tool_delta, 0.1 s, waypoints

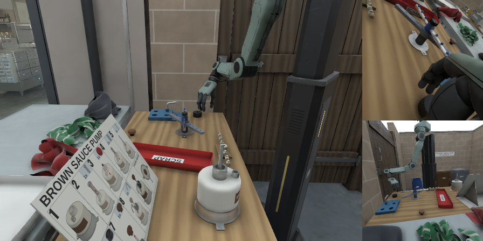R 169 463 1368, 0 100 -1, -73 0 -68, 66, tips 19 14 149, 30 98 150, 8 98 150, -13 48 80. Base. Camera 531, 0 38 93, 100 -1 0

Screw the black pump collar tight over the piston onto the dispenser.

R485508508500500500501t500500500i500500500m500500500r500500499 B501500500
